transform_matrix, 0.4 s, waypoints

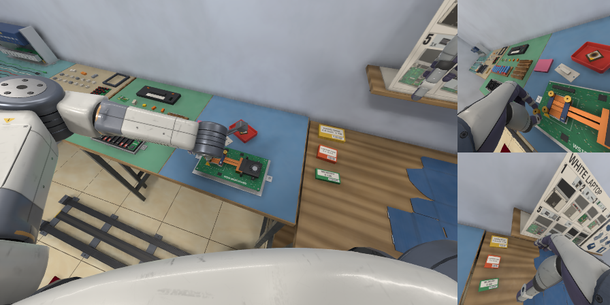R 410 -450 367, 0 0 -100, 62 -79 0, 96, tips 15 -12 123, 21 106 124, 4 106 125, -13 107 122, -28 104 102. L 466 44 85, 0 -1 -100, -90 -45 1, 3, tips 15 -34 124, 16 -59 126, 7 -45 63, -10 -43 56, -22 -41 51. Base. Head -5 54. Camera 123 -7 564, 59 -5 -81, -9 -100 0
right matrix: 0.786 0.618 0.000 0.410 0.618 -0.786 0.001 -0.450 0.001 -0.001 -1.000 0.367; gripper: 0.096; thumb: 0.015 -0.012 0.123; index: 0.021 0.106 0.124; middle: 0.004 0.106 0.125; ring: -0.013 0.107 0.122; little: -0.028 0.104 0.102
left matrix: 0.446 -0.895 0.000 0.466 -0.895 -0.446 -0.015 0.044 0.013 0.006 -1.000 0.085; gripper: 0.003; thumb: 0.015 -0.034 0.124; index: 0.016 -0.059 0.126; middle: 0.007 -0.045 0.063; ring: -0.010 -0.043 0.056; little: -0.022 -0.041 0.051
base: 0.000 0.000 0.000
head: -0.089 0.941

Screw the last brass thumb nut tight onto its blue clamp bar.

right matrix: 0.779 0.627 0.002 0.411 0.627 -0.779 0.002 -0.450 0.002 0.000 -1.000 0.367
left matrix: 0.930 -0.369 -0.002 0.456 -0.369 -0.930 -0.002 -0.004 -0.001 0.002 -1.000 0.075; gripper: 0.000; thumb: 0.017 -0.046 0.121; index: 0.017 -0.048 0.122; ring: -0.010 -0.044 0.055; little: -0.021 -0.041 0.051
base: 0.000 0.000 -0.001
head: -0.085 0.940
